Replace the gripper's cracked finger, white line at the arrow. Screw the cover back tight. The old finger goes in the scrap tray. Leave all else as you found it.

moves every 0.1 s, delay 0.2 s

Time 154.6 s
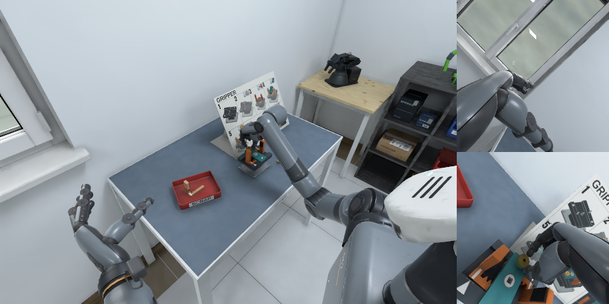C542 R520675460504600508422498562008t514528624i525561624m506544575r487540567e580676383 L447596326508501600599514492096t517513622i529394623m506393625r482393621e484675229

R508500491t507511499 L498501497
R516500504t503506499
R516501514t500501500 L501499501
R512500519t499498500 L501499502
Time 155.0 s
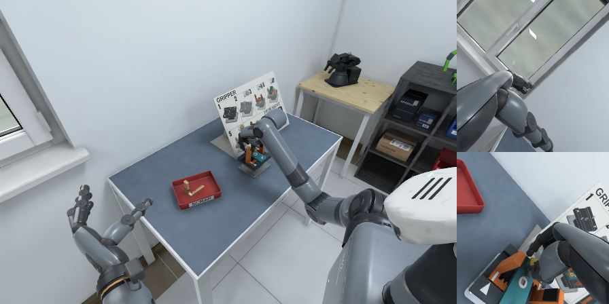C542 R519675453504600508422498562006t517530624i525562625m506544575r487540567e581679380 L447596325508501600599514492096t517513622i529394623m506393625r482393621e484675229

R502500516t498499500i499494498
R491501508t499499500i500493498 L502500502
R484500496i500498499 L501500501
R483499485 L499500499
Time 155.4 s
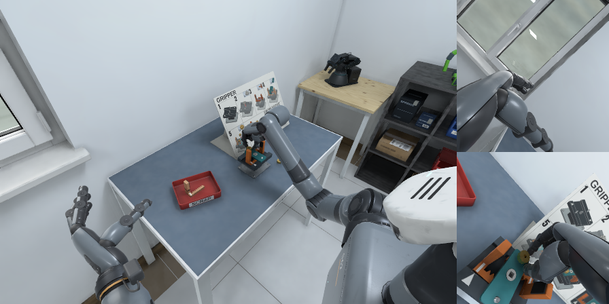C542 R522675459504600508421498562006t517531624i525563625m506544575r487540567e581677382 L447596325508501600599514492096t517513622i529394623m506393625r482393621e484675229

R488499481t503503500i500501501 L499500498
R498500483t506508499
R508500492t506510498 L498501498
R516500504 L499500499
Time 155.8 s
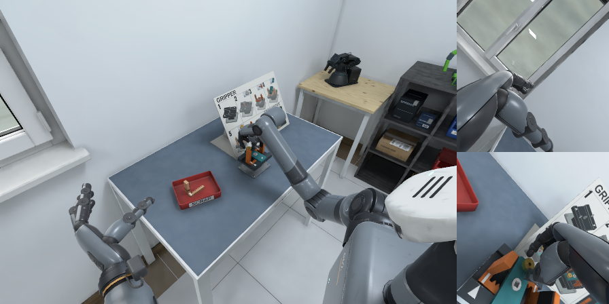C542 R518675456504600508422498562013t513523625i525561625m506544575r487540567e580677381 L447596326509501600599515491096t517513622i529394623m506393625r482393621e484675229

R517500513t500501500
R512500519t499498501i500498499 L501499502
R503500517i499494498
R491500508t499499500i499493498 L502500502
